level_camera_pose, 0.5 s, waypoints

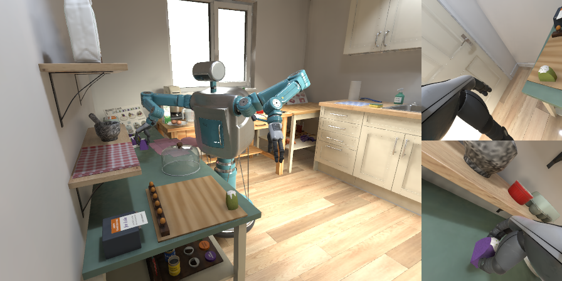R -442 414 1311, 0 100 -1, -100 0 8, 39, tips 15 19 124, 24 73 125, 7 73 125. L 268 346 882, 0 100 0, -4 0 100, 96, tips 15 12 123, 21 -106 124, 4 -106 125. Base. Camera 556, -1 30 95, 100 2 0
R389603578500600499400500508039t500500500i500500500m500500500 L567586470500600500496500600096t500500500i500500500m500500500 B500500500

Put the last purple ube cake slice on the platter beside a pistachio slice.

R375604611500600500401500513025t502510499i500496499m500495499
